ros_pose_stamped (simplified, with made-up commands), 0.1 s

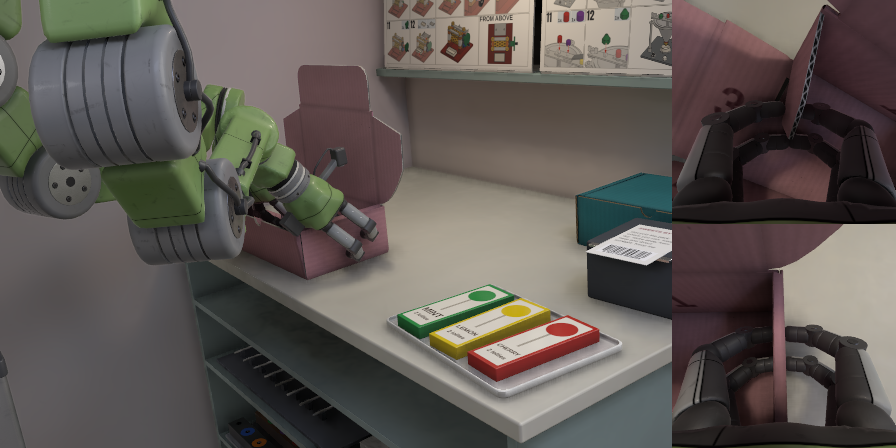R 465 104 904, 63 -2 -77, 1 -100 4, 4, tips 19 -14 130, 18 6 130, -18 6 128, -18 -15 128. L 448 313 884, 36 9 -93, 46 -88 10, 3, tips 18 12 131, 18 -7 131, -18 -1 125, -18 12 126. Base. Camera -110 -805 1273, 49 82 -29, 84 -54 -12
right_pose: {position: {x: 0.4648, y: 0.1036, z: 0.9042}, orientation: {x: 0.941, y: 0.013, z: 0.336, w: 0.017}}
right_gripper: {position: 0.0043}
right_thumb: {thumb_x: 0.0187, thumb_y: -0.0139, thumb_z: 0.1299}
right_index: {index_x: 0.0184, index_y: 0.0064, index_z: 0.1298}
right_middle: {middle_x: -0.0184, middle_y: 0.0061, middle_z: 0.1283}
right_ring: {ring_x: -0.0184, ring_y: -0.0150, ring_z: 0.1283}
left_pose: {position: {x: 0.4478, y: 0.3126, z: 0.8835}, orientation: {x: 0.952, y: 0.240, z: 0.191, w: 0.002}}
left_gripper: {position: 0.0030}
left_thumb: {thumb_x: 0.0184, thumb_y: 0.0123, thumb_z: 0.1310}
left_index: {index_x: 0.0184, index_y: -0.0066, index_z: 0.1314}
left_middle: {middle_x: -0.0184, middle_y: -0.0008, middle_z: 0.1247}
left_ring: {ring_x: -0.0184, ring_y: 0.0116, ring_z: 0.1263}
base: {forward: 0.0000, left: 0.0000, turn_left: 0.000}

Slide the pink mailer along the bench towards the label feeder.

right_pose: {position: {x: 0.4660, y: 0.1039, z: 0.9042}, orientation: {x: 0.940, y: 0.013, z: 0.341, w: 0.018}}
right_gripper: {position: 0.0000}
right_thumb: {thumb_x: 0.0188, thumb_y: -0.0067, thumb_z: 0.1261}
right_index: {index_x: 0.0184, index_y: -0.0038, index_z: 0.1239}
right_middle: {middle_x: -0.0184, middle_y: -0.0009, middle_z: 0.1243}
right_ring: {ring_x: -0.0184, ring_y: -0.0072, ring_z: 0.1249}
left_pose: {position: {x: 0.4414, y: 0.3108, z: 0.8663}, orientation: {x: 0.952, y: 0.241, z: 0.189, w: 0.007}}
left_gripper: {position: 0.0192}
left_thumb: {thumb_x: 0.0184, thumb_y: 0.0203, thumb_z: 0.1310}
left_index: {index_x: 0.0184, index_y: -0.0196, index_z: 0.1314}
left_middle: {middle_x: -0.0184, middle_y: -0.0188, middle_z: 0.1297}
left_ring: {ring_x: -0.0184, ring_y: 0.0196, ring_z: 0.1293}
base: {forward: 0.0003, left: -0.0001, turn_left: 0.000}
